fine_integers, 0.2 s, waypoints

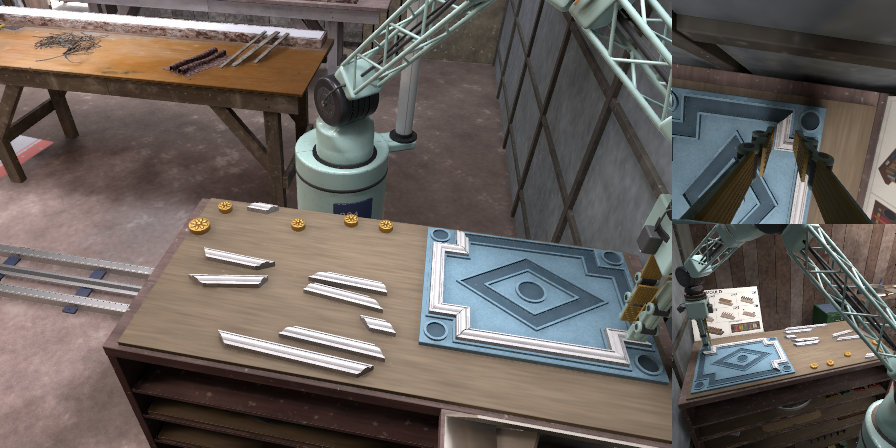R 863 309 83, 0 0 -100, 90 -45 0, 34. Base. Camera 1277 -378 786, -74 21 -64, 26 96 1
86327,30890,8278,26694,16529,-21,3419,0,0,0

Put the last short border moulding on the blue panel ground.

83967,22070,10015,26802,16445,102,3420,-25,-47,-1
